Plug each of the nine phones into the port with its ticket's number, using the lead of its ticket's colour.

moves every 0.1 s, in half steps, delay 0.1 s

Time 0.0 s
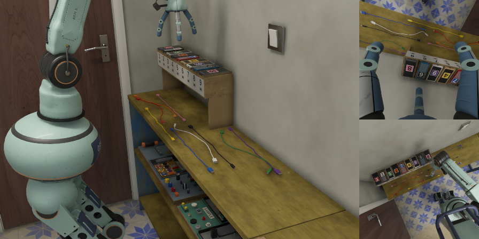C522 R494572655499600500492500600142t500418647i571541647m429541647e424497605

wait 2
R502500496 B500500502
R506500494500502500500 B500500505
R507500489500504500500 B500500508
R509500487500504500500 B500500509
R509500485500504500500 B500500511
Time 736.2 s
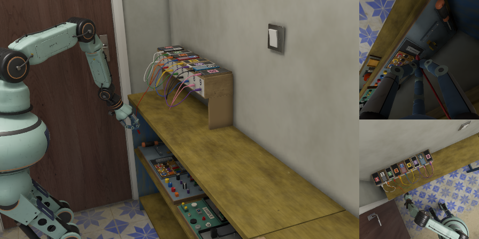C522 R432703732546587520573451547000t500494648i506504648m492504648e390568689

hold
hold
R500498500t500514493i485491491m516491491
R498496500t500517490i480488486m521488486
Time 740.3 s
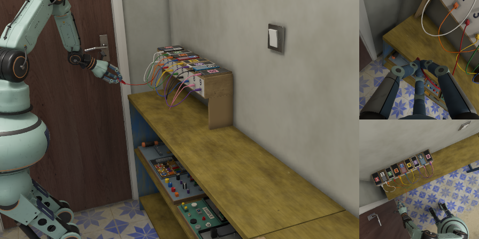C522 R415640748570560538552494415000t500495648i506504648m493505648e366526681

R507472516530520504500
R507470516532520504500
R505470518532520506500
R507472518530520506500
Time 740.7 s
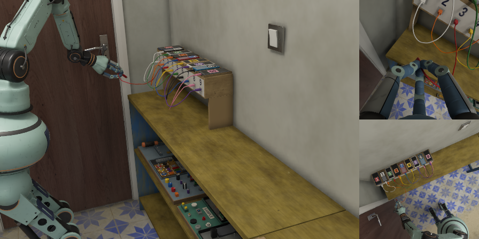C522 R417634752574553541538517409000t500495648i506504648m493505648e365525681

R507472518530520504500
R507472516530520504500
R505470518532520504500
R507470518532520504500
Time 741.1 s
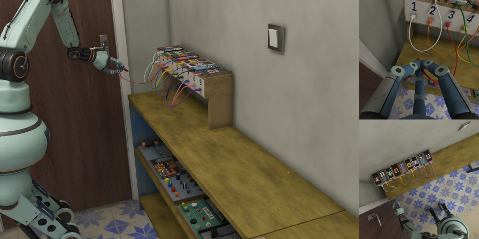C522 R418627755579546541523539411000t500495648i506504648m493505648e364525681

R507472518530520506500
R507472516530518506500
R507472518532520504500
R509474517530520504500
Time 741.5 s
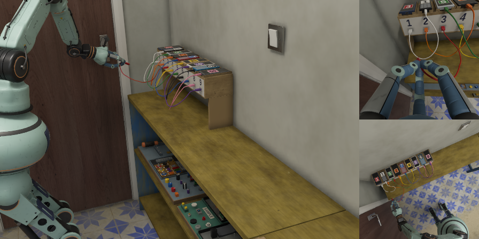C522 R420621759583540539508560421000t500495648i506504648m493505648e362526682

R511480519530518504500
R513484521532516504500
R518486525534516504500
R522490525534516504500
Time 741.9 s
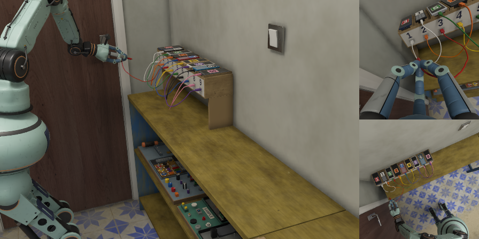C522 R423617764587534537497578437000t500495648i506504648m493505648e362529684

R524494524534514502500
R524494526534514502500
R526496528534514502500
R526496526534514502500
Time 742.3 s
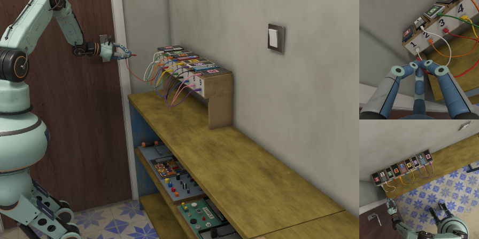C522 R429615769590526534489591459000t500495648i506504648m493505648e364535688

R526496526534514502500
R524496526534514502500
R524496526534514502500
R526496526532512502500
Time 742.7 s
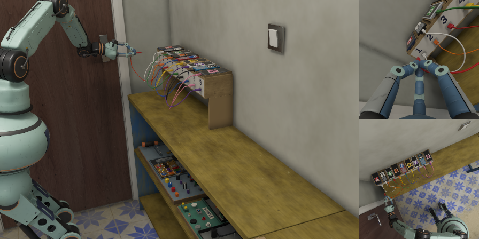C522 R434614775593519530485598486000t500495648i506504648m493505648e365543693

R530498526526510502500
R534502524520508501500
R538502522516506501500
R541504519
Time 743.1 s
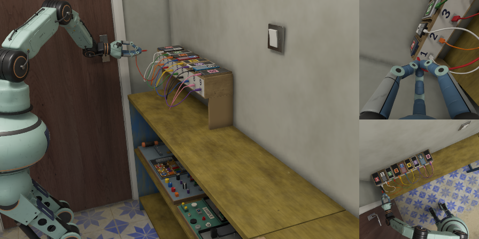C522 R442614780595516526483598503000t500495648i506504648m493505648e367551696

R541504517504500500500
R535506514
R529504512
R519502509
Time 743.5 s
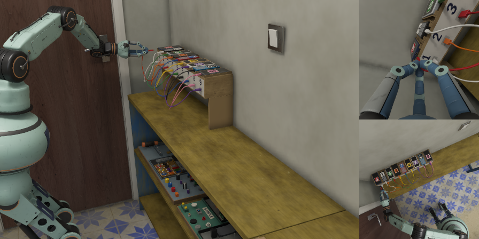C522 R449615783595515526483598505000t500495648i506504648m493505648e370557697

R512502505
hold
R502500500
hold
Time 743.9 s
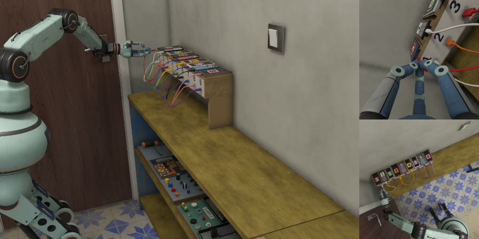C522 R451616784595515526483598505000t500495648i506504648m493505648e371558697

hold
R500500500504502502500
R500500500510502501500
R500500502516504503500
R500502502522504507500
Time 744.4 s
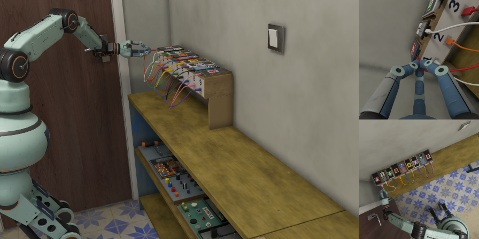C522 R451616784595515526482598510000t500495648i506504648m493505648e371559697

R500502502529506508500
R500500502530506506500
R500500502528506506500
R500502502526506506500
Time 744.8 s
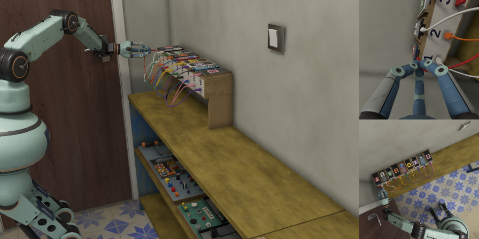C522 R451616784596514525478593531000t500495648i506504648m493505648e371561698

R500502500520504505500
R500502500512502503500
hold
R500500500502500500500
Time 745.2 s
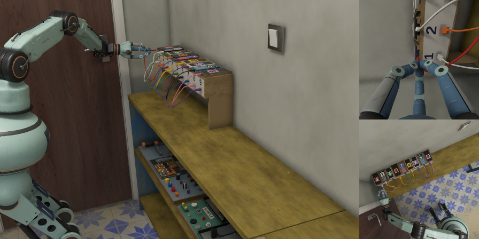C522 R451616784596514524476587543000t500495648i506504648m493505648e371561698

hold
hold
hold
R502500502
R504500502
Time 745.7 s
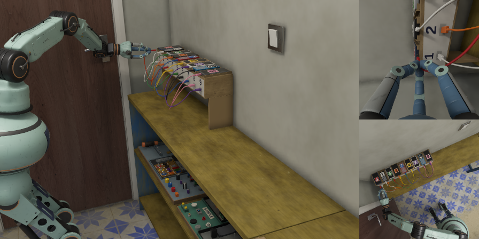C522 R451616785596514524477587543000t500495648i506504648m493505648e371561698

R506500502502500500500
R508498501502498500500
R510500501502498500500
R510500501
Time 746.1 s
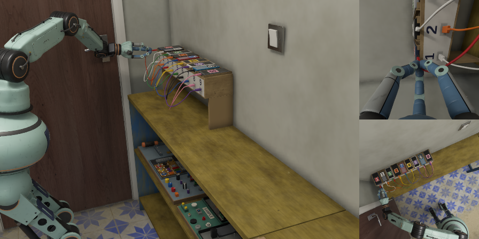C522 R453616785596513525476587544000t500495648i506504648m493505648e372562698

R506500504
R504500504
R504500504
R504500504
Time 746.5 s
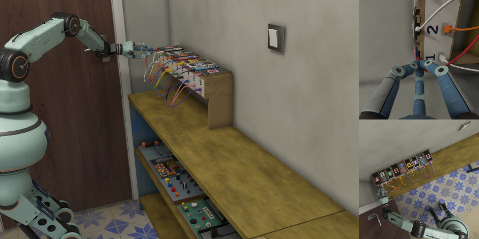C522 R454616786596513525476586544000t500495648i506504648m493505648e372563698

R504500504
R504502504
R504502502
R504500502t500513492i485490490m515490490
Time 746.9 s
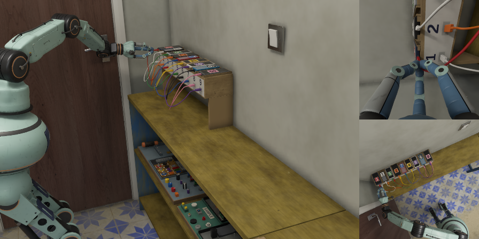C522 R455616786596513525476587544000t500495648i506504648m493505648e372565698

Rt500509495i490493494m511492494
hold
Rt500510495m511493494
hold
Ri489493493
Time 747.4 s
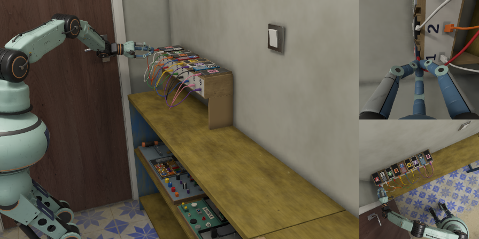C522 R455616786596513525476586544000t500495649i506504648m493505648e372565698

R504500500
R506500502
R506500504
R508500503
R508500501
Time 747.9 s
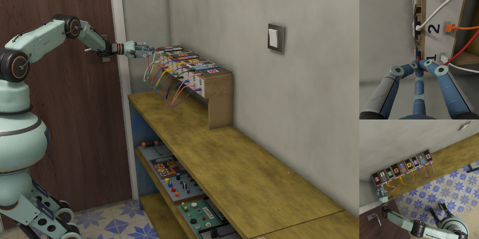C522 R456616787596513525476586544000t500495649i506504648m493505648e373565698

R508500501
R510502503i489493494
R512502505
R514502505
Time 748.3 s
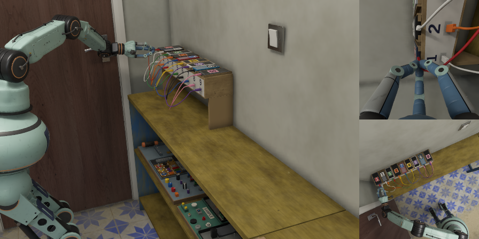C522 R456616787596513525476586544000t500495648i506503648m493505648e373566698

R516502505
R518502505
R518502507
hold
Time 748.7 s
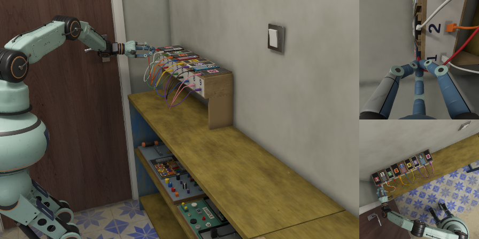C522 R457616787596513525476586544000t500495648i506503648m493505648e373567698

R518502505
hold
hold
R510502501t500508496i491495495m509494495
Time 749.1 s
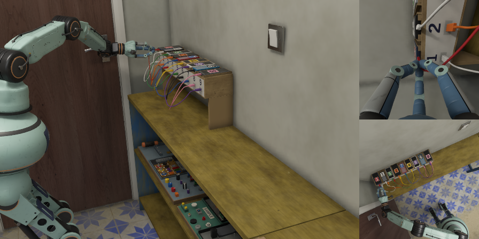C522 R457616787596514525476586544000t500495648i506503648m493505648e373567698

R504502498t500499498i499500497m501499497
R504502498t500487499i508505498m493504498
R502500500t500487499i511506499m490505499
Rt500488499i511507500m489506500
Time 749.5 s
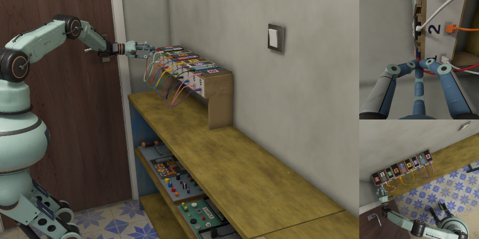C522 R457616787596513525476586544012t500485647i512507646m488507646e373565698

R496498498i507504500m494503500
R489488489t500498500i502502500m498501500
R483478479
R474468470
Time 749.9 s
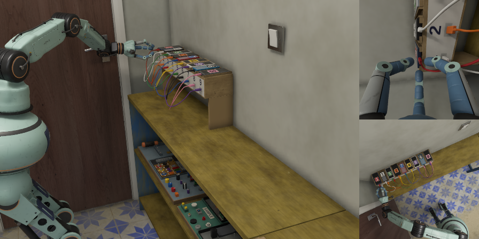C522 R455614784596513525476586544025t500480647i518511646m483510646e372560697

R468464466i500499500
R478476477
hold
hold
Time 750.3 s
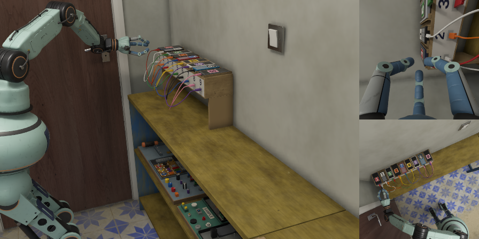C522 R450609780596513526476586544024t500480647i518510646m483510646e371551694

hold
R495496492498500498500t500494500i505503500m495503500
R489490483492498499500t500487500i511507500m489506500
R482482471486498497500
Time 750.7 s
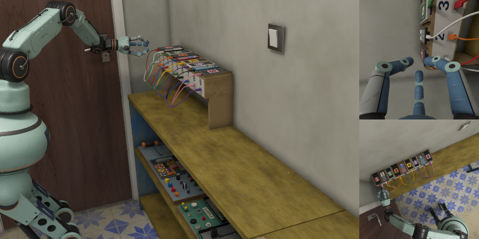C522 R449608778596513526477588542035t500474647i522512646m478513646e370548693

R475476460482498495500m493504500
R468468448476498494500
R464464440471496492500
R466466444474496494500
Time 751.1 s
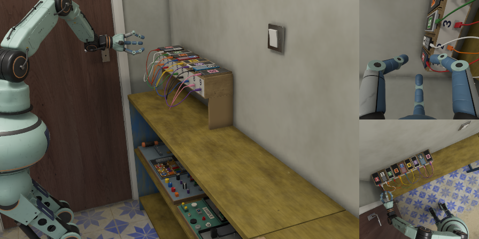C522 R443601768596513526480595525050t500467647i528517646m472516646e368535687

R473472452478498493500
R482480467484500495500
R489488479490500497500
R495494490
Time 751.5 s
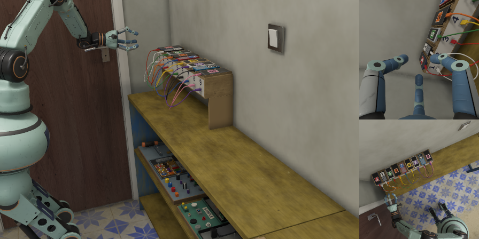C522 R438597760596513526483598513050t500467647i529517646m472516646e366527682

R498498496498502500500
R500500500
hold
hold
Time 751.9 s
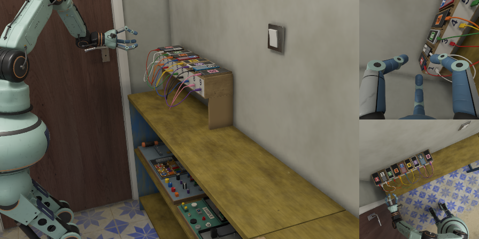C522 R438596759596513525483598512050t500467647i529517646m472516646e366527682

hold
hold
hold
hold
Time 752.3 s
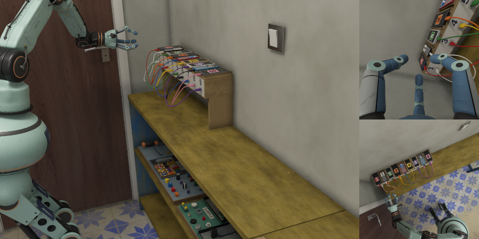C522 R438596759596513525483598512050t500467647i529517646m472516646e366527682

hold
hold
hold
hold
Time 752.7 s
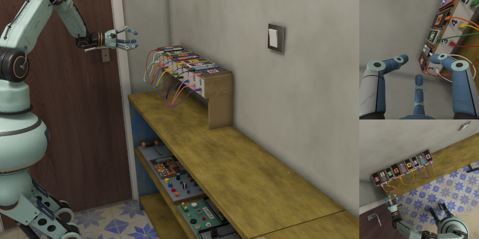C522 R438596759596513525483598512050t500467647i529517646m472516646e366527682

done
